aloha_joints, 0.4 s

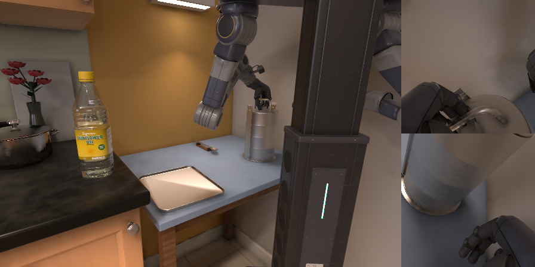R joints -24 -31 -6 125 -10 -68 14, 259 -105 107, -16 -5 -99, 95 26 -17, 25, tips 15 26 124, 23 67 125, 6 67 125, -10 40 66, -21 39 59. L joints 49 20 -66 120 44 -88 -19, 373 44 251, -1 -12 -99, -55 83 -9, 23, tips 15 -27 124, 21 -65 125, 4 -66 125, -12 -61 122, -27 -63 109. Torso joints 696. Base. Camera -692 288 403, 96 4 -26, 4 -100 0
[0.852, 0.349, -1.157, 2.101, 0.761, -1.543, -0.327, 0.24, 0.015, -0.027, 0.124, 0.021, -0.065, 0.125, 0.004, -0.066, 0.125, -0.012, -0.061, 0.122, -0.027, -0.063, 0.109, -0.418, -0.538, -0.102, 2.178, -0.174, -1.179, 0.253, 0.26, 0.015, 0.026, 0.124, 0.023, 0.067, 0.125, 0.006, 0.067, 0.125, -0.010, 0.040, 0.066, -0.021, 0.039, 0.059, 0.696, 0.000, 0.000, 0.000]

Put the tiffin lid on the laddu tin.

[0.856, 0.336, -1.165, 2.103, 0.749, -1.540, -0.332, 0.09, 0.016, -0.044, 0.119, 0.020, -0.054, 0.122, 0.004, -0.059, 0.122, -0.012, -0.061, 0.122, -0.027, -0.063, 0.109, -0.418, -0.538, -0.102, 2.178, -0.174, -1.179, 0.253, 0.26, 0.015, 0.026, 0.124, 0.023, 0.067, 0.126, 0.006, 0.068, 0.125, -0.010, 0.041, 0.065, -0.021, 0.039, 0.059, 0.697, 0.000, 0.000, 0.000]
